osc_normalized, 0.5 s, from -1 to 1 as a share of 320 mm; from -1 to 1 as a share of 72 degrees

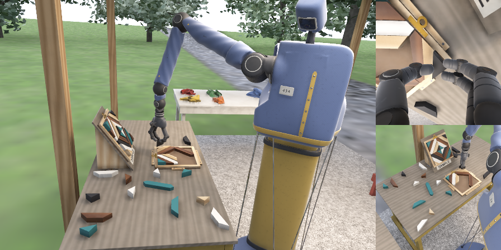R 133 -800 920, -1 0 -100, -17 -99 0, 17, tips 0 -21 158, 15 19 161, -15 17 160. Base. Camera 1479 119 1659, -83 -44 -35, -49 87 6

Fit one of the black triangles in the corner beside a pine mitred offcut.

[-0.021, -0.008, -0.020, 0.002, 0.000, 0.023, 0.97, 0.000, 0.000, 0.000, 0.000, 0.000, 0.000, 0.000, 0.000, 0.000, 0.000, 0.000, 0.000]
